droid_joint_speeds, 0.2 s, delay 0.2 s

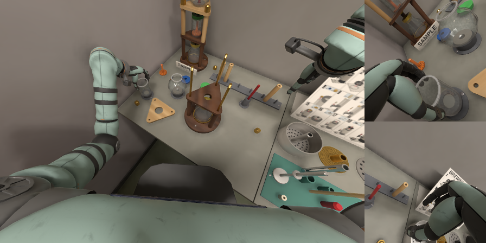R joints 143 88 -128 137 -135 103 -94, 411 -312 1042, -1 0 -100, 65 -76 -1, 30, tips 13 10 104, 13 68 105, 5 37 62. L joints 36 14 10 102 68 -118 20, 551 229 870, 0 0 -100, -87 49 0, 55, tips 13 -5 105, 18 -72 105, 4 -71 105. Torso joints 219. Base. Head 4 55. Camera 141 4 1321, 43 4 -90, 7 -100 -1

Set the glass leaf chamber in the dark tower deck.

[0.00, 0.00, 0.00, 0.00, 0.00, 0.00, 0.00, 0.63, 0.000, 0.000, 0.000, 0.000, 0.000, 0.000, 0.000, 0.000, 0.000, 0.02, 0.01, 0.00, 0.01, 0.03, -0.04, 0.04, 0.56, 0.003, -0.031, -0.005, 0.000, 0.023, -0.003, 0.000, 0.014, -0.001, 0.000, 0.000, 0.000, 0.00, 0.00, 0.00]
